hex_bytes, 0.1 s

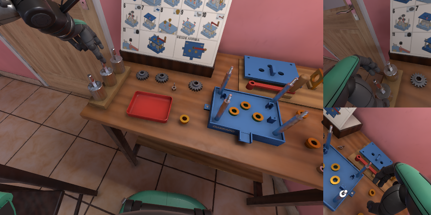R 401 251 203, -1 100 2, 13 -2 99, 39, tips 15 20 124, 24 74 125, 6 74 126, -10 40 66, -22 39 59. L -206 275 419, 28 95 12, 41 -1 -91, 62, tips 15 -9 124, 24 -86 126, 6 -86 125, -10 -40 66, -21 -39 60. Base. Head 6 46. Camera 1264, -1 81 58, 100 2 0

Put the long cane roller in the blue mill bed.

7827AF83C7FB8047C897480080080080080080080080080080080080080080080079D7E48AA80C8117D2589800800800800800800800800800800800800800800800800800800800800
